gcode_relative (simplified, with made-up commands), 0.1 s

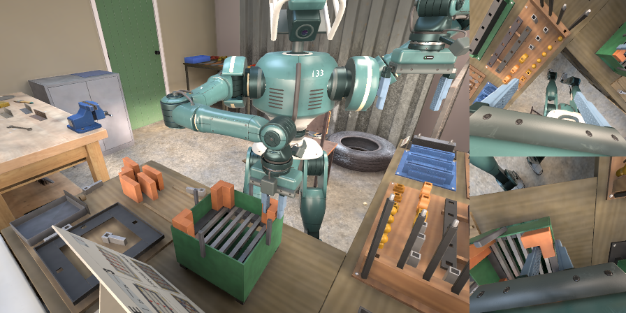R 480 -60 159, -1 0 -100, 41 91 0, 28. L 340 241 395, 0 0 -100, 0 -100 0, 110. Base. Camera 972 -78 574, -87 -14 -48, -14 99 -2

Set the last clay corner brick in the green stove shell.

T1 G91 G1 X0.0 Y0.1 Z4.0 A0.0 B0.0 C0.0 S36.4
